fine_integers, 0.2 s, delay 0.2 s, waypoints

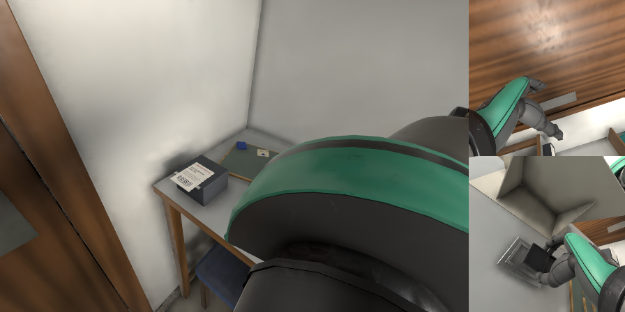R -188 -638 994, 4 -5 -100, 17 98 -4, 49, tips 15 15 125, 24 79 125, 7 78 125, -10 43 56, -22 41 51. L 345 220 1104, 21 -91 36, -98 -19 8, 96, tips 15 12 123, 21 -106 124, 4 -106 125, -13 -107 122, -28 -104 102. Base. Head -60 33. Camera 83 -77 1351, 37 -73 -58, -86 -50 8
-18752,-63794,99427,2622,30850,-646,4894,1533,1458,12454,2404,7863,12535,677,7842,12498,-988,4310,5610,-2178,4144,5075,34524,22033,110361,10834,-7936,14823,9600,1508,1197,12309,2110,-10566,12424,398,-10619,12530,-1256,-10691,12154,-2810,-10441,10220,0,0,0,-10480,5751

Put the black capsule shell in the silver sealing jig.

-19554,-63256,99492,2786,31165,-172,3445,1659,3271,12206,2250,6981,12422,610,6843,12240,-1012,4252,5588,-2140,4146,5066,34584,22032,110362,10986,-7909,14820,9600,1506,1196,12310,2112,-10562,12425,398,-10616,12531,-1257,-10692,12153,-2810,-10439,10221,0,-5,10,-10453,5752
